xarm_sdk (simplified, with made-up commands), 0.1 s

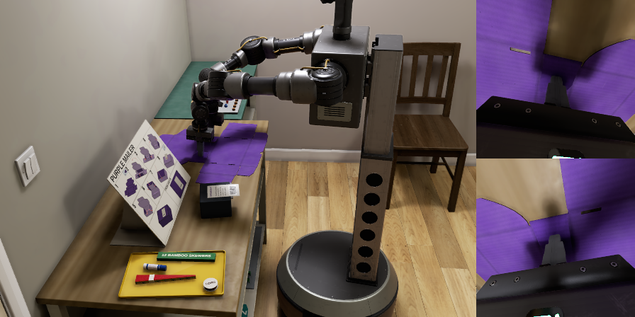R 618 -109 22, 7 0 -100, -100 -4 -7, 0. L 612 48 22, 7 0 -100, 100 4 7, 0. Base. Camera -65 1679 1015, 26 -82 -50, -96 -27 -5
right.set_servo_cartesian([618.2, -109.4, 22.0, -176.1, 0.0, -87.4])
right.set_gripper_position(0)
left.set_servo_cartesian([612.1, 47.6, 22.5, 176.1, 0.2, 92.5])
left.set_gripper_position(0)
base.move(0.0, 0.0, 0.0)

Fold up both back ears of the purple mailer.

right.set_servo_cartesian([618.9, -114.4, 35.8, -176.2, -0.1, -87.4])
right.set_gripper_position(3)
left.set_servo_cartesian([611.8, 52.5, 37.2, 176.2, 0.1, 92.5])
